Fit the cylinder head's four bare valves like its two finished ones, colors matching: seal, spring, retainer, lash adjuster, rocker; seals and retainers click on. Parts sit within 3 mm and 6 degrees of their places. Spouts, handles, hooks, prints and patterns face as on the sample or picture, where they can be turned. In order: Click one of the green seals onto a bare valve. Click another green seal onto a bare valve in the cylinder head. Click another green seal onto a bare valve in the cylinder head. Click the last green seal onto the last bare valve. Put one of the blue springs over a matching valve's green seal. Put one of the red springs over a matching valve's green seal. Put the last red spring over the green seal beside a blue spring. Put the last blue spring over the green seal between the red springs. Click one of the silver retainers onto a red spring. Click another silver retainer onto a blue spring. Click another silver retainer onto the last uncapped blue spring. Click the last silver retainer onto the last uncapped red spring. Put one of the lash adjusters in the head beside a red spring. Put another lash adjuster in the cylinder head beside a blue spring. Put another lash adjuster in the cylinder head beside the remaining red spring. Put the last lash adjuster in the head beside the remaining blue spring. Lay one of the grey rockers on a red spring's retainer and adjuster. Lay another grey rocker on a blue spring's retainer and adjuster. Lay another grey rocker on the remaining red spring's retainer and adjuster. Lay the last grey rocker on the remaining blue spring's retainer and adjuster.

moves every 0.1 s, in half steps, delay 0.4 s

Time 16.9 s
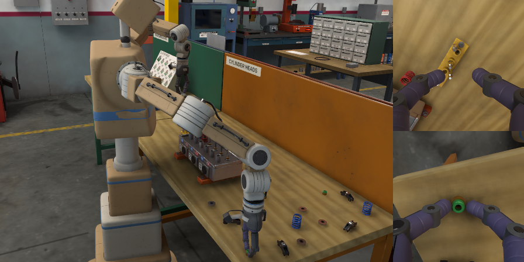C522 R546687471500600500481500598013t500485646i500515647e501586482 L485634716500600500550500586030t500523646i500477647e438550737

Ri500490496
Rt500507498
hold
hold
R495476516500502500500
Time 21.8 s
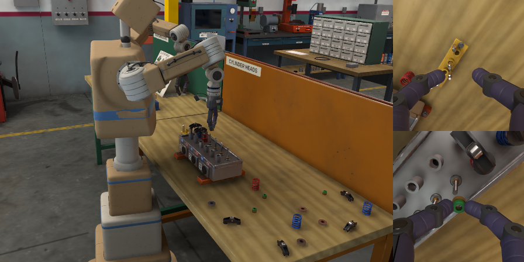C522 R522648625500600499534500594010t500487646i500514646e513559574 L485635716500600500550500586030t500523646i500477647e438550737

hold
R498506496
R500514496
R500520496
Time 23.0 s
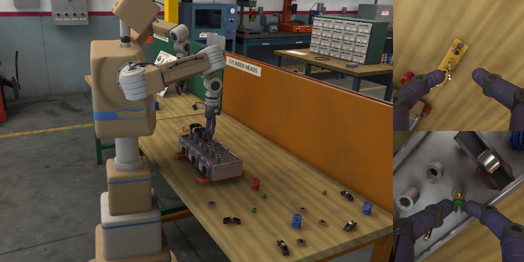C522 R520661624500600500534500594010t500487646i500514646e515568575 L485635716500600500550500586030t500523646i500477647e438550737

hold
hold
R498506498t500510495i500488495
R498516498t500519490i500474487
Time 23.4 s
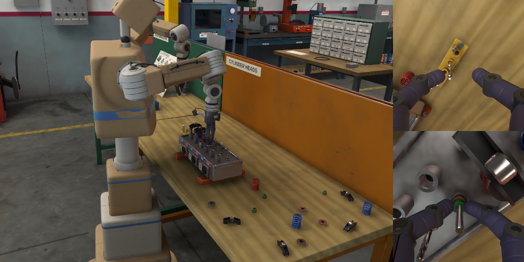C522 R520665624500600500534500594010t500487646i500514646e516570575 L485635716500600500550500586030t500523646i500477647e438550737

R498522496t500528483i500462476
R496526496500500498500t500529483i500459473
hold
R498520498
R498506498
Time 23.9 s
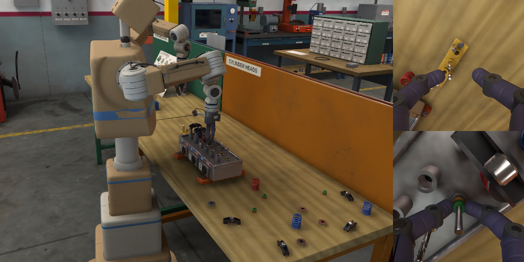C522 R520665624500600500534500594009t500488645i500513645e516571575 L485634716500600500550500586030t500523646i500477647e438550737

R498492496
R498492496
hold
hold
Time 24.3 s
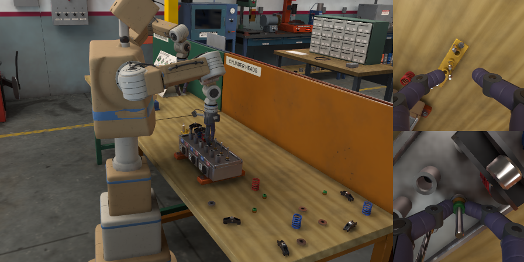C522 R520666624501600500534500594008t500488644i500512644e515571576 L485635716500600500550500586030t500523646i500477647e438550737

hold
Rt500522489i500468482
Rt500508497i500488495
Rt500499500i500501500
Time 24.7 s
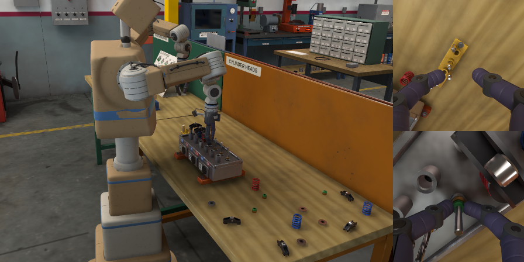C522 R520665624501600500534500594008t500488645i500512645e516571575 L485635716500600500550500586030t500523646i500477647e438550737

Rt500497500i500503500
Rt500497500
Rt500498499
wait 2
R496492498e498492502
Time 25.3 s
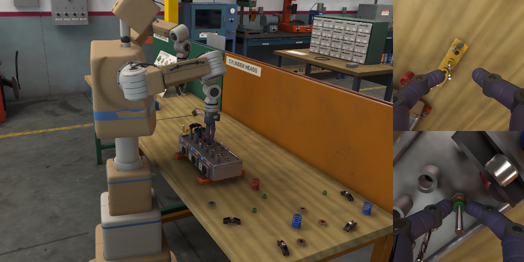C522 R520665624501600500534500594014t500485645i500516646e516570575 L485634716500600500550500586030t500523646i500477647e438550737

R498468496e496476500
R498442494t500497501i500503500e497460492
R503418482t500496501i500504500e499446478
R510406467t500496501i500505501e503438462
R520416443t500497501
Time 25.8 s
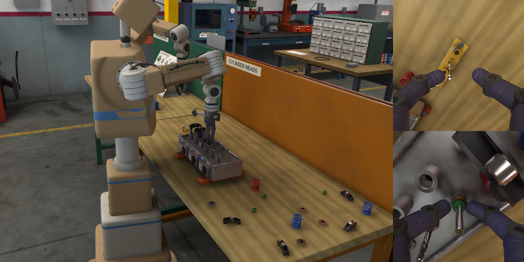C522 R520664624501600500534500594016t500484644i500516645e515568575 L485635716500600500550500586030t500523646i500477647e438550737

R527438422
R532466406
R537486398t500499500i500501500
R537506396e518502415
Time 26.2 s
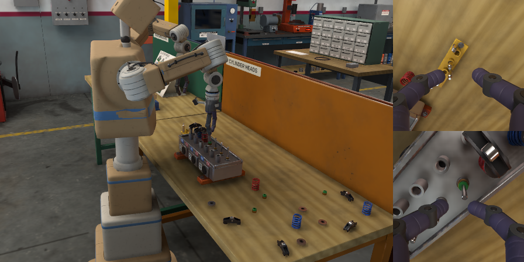C522 R522646619501600501534499594023t500480645i500519646e517555566 L485635716500600500550500586030t500523646i500477647e438550737

R535520400e511504421
R532528404
R534532404
R534538404
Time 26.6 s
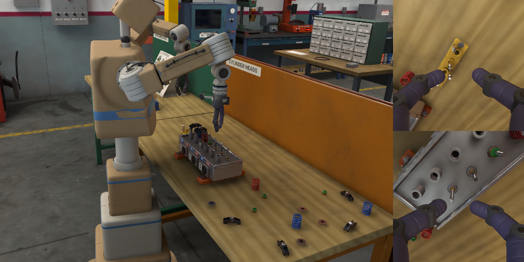C522 R530641599501600501534499594026t500478646i500521646e521552546 L485635716500600500550501586030t500523646i500477647e438550737

R534544404
R534546406500498500500
R532546408
R532548412
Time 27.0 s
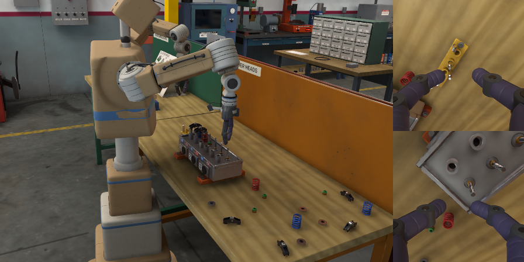C522 R538647579501600500534499594027t500478646i500521646e522556529 L485635716500600499550501586030t500523646i500477647e437550737

R532552412
R532556412
R532556414e493550461
R530556418e492552465
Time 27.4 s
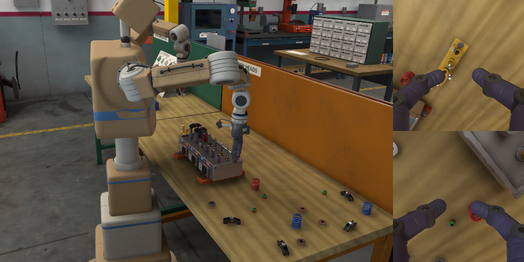C522 R545658559500600501533499594027t500478646i500521646e521564515 L485634716500600500550500586030t500523646i500477647e437550737

R528560416
R525556431
R520548445e498540496
R510526471e498530498
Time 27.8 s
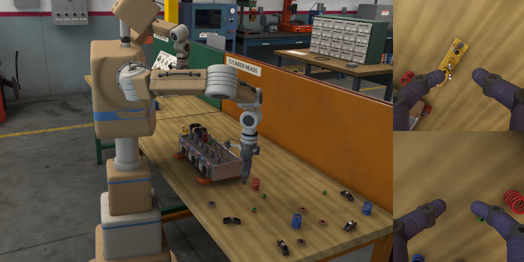C522 R553670540500600501533499594027t500478646i500521646e519574506 L485634716500600500550500586030t500523646i500477647e438550737

R501506490
hold
hold
hold
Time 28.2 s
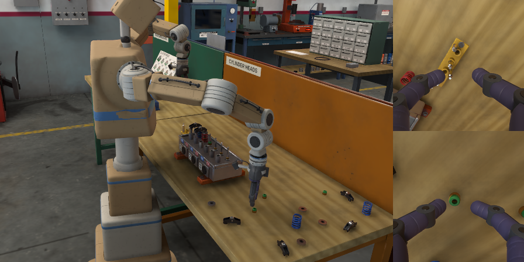C522 R558682527499600501533500594027t500478646i500521646e518581504 L485635716500600500550500586030t500523646i500477647e437551737

hold
R498496502
R498496504
hold
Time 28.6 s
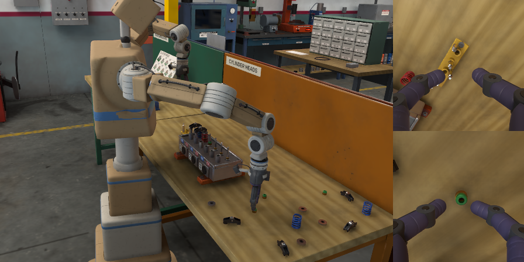C522 R558682526500600501533499594027t500478646i500521646e518581504 L485634716500600500550500586030t500523646i500477647e438550737

hold
hold
R498506502
R498516502498500500500
R498522502t500503499i500495499
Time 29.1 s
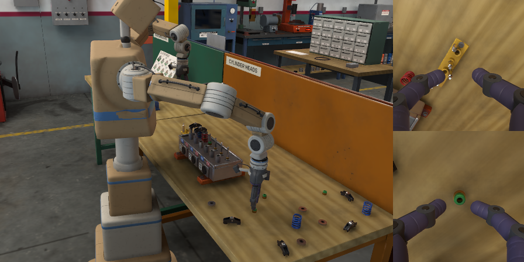C522 R558682527500600501533499594027t500478646i500521646e518581504 L485634716500600500550500586030t500523646i500477647e438550737

R498522500t500503500i500497500
R498512500t500503499i500496499
Rt500501501i500500501
Rt500502500i500496499
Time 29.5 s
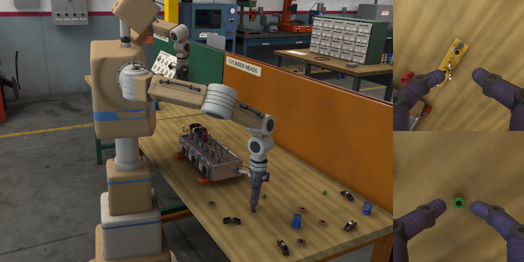C522 R558685527500600500533500594026t500478646i500521646e519583506 L485634716500600500550500586030t500523646i500477647e438550737

Rt500503501i500497501
Rt500504500i500496500
Rt500504501i500497501
Rt500505500i500496500
Rt500501500i500498500
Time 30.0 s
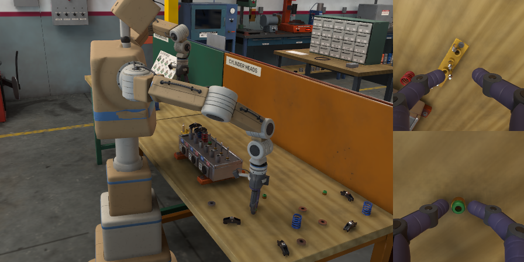C522 R558687527500600500533500594017t500482646i500516646e519585506 L485634716500600500550500586030t500523646i500477647e438550737

Rt500503498i500495498
Rt500506497i500490496
hold
R498498500t500507498i500490496
hold
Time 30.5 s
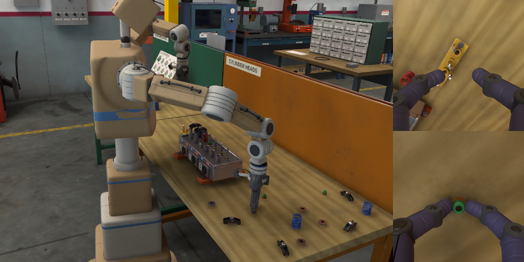C522 R558687527500600500533500594013t500485646i500514647e519585506 L485634716500600500550500586030t500523646i500477647e438550737

Rt500506498
hold
hold
R496472506
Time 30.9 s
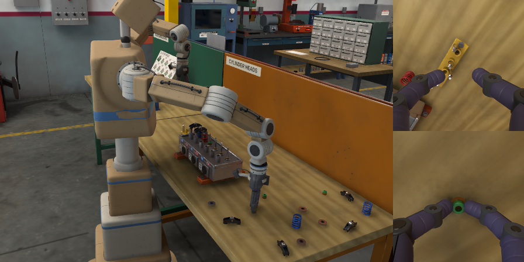C522 R558687527500600500533500594010t500486646i500513646e519585506 L485634716500600500550500586030t500523646i500477647e438550737

R491448515
R481430539
R474426560
R471424574
R469432580e514462535
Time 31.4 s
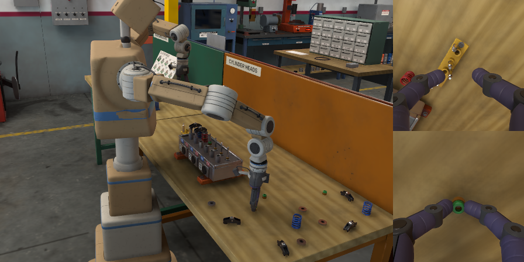C522 R558682529500600500533500594010t500486646i500513646e519582505 L485634716500600500550500586030t500523646i500477647e438550737

R466434584e515462543
R464438584e515462549
R464444586e513456553
R462446588e512458563
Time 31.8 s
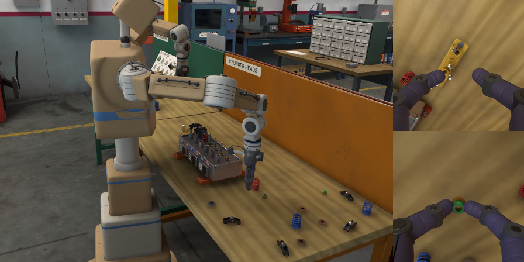C522 R552667544501600500533500594010t500486646i500513646e520573507 L485634716500600500550500586030t500523646i500477647e438550737

R462452588e510462567
R464454592e505458573
R464460594502502502500e503466578
R460466596
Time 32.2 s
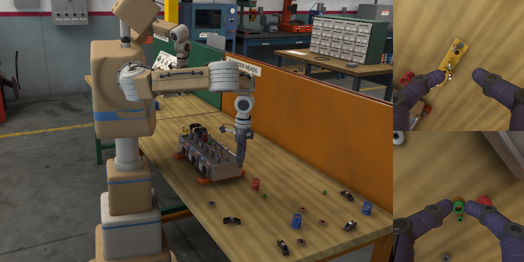C522 R545655562501600499533500594010t500486646i500513646e522564518 L485635716500600500550500586030t500523646i500477647e438550737

R459474598e496480588
R462484596e490480592
R462496596e488496593
R462508592e486510589
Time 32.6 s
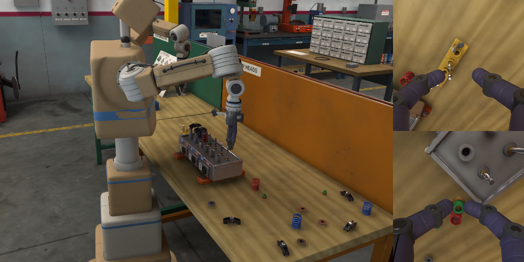C522 R537647583500600500534500594010t500486646i500513646e523557535 L485635716500600500550500586030t500523646i500477647e438550737

R467518576
R474524558
R486516531
hold
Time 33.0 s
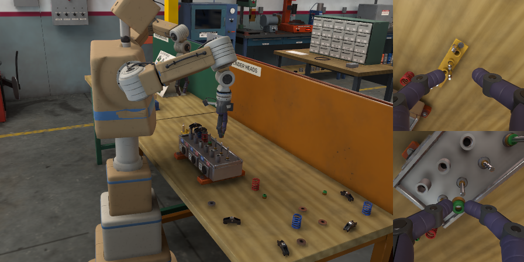C522 R529646604500600499534501594010t500486646i500513646e520555555 L485635716500600500550500586030t500523646i500477647e438550737

R498498498
hold
R498500496
R498506496500500498500
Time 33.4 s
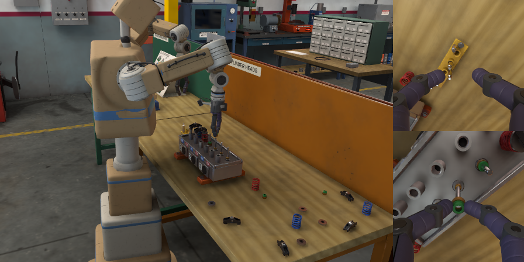C522 R526650613500600500534500594010t500486646i500513646e519559563 L485635716500600500550500586030t500523646i500477647e438550737

R498516494
R498520494
R498524496
R498534498
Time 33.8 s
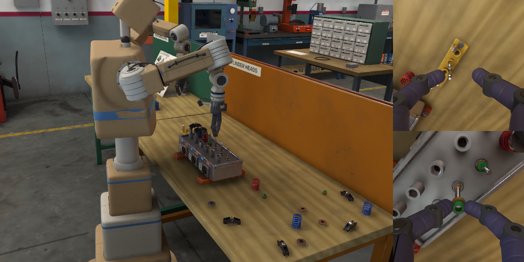C522 R526650613500600500534500594010t500486646i500513646e519559563 L485635716500600500550500586030t500523646i500477647e438550737

R498546498
R500546496
R500536496
R498518498
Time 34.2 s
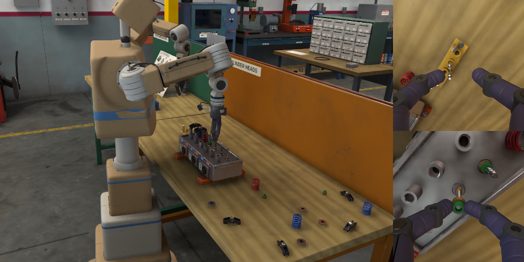C522 R526657612500600500534500594010t500486646i500513646e520563564 L485635716500600500550500586030t500523646i500477647e438550737

hold
R498498496
hold
R498500496t500509496i500487495
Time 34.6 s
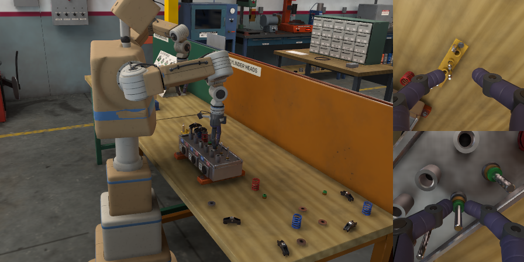C522 R526665612500600500534500594010t500486646i500513646e521569565 L485635716500600500550500586030t500523646i500477647e438550737

R498506498t500519491i500474487
R498514496502500500500t500528484i500461475
R498520496t500529482i500459472
R498526496i500460473
R500526498t500528483
